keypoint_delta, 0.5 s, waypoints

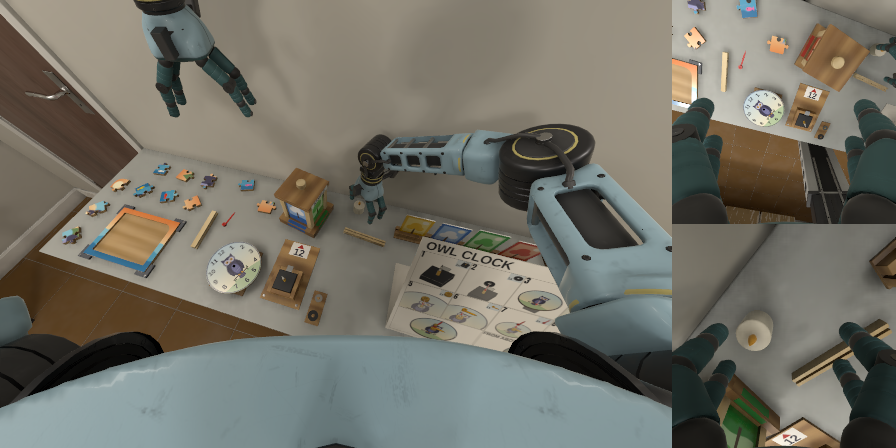R 97 601 411, 0 100 0, 49 0 -87, 91, tips 19 -54 131, 19 54 131, -19 54 131, -19 -54 131. L -227 248 397, 0 100 0, 100 0 0, 112, tips 19 66 131, 19 -66 131, -19 -66 131, -19 66 131. Base. Head 0 60. Camera 669, 0 87 50, 100 0 0

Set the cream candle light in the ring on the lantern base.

R500537501497500505501501497t500500500i500500500m500500500r500500500 L500500500500500500500500500 B500500500
